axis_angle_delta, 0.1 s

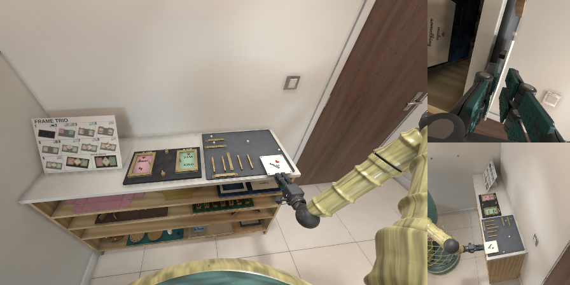R 608 -440 29, 98 -3 -17, 17 0 98, 14. Base. Head -9 40. Camera 134 -14 721, 75 -11 -65, -15 -99 0

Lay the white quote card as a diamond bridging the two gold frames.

position: 0.1 0.3 -0.1; rotation: 0.09 0.05 -0.99 0.2
base: 0.0 0.0 0.0
head: 0.1 0.0
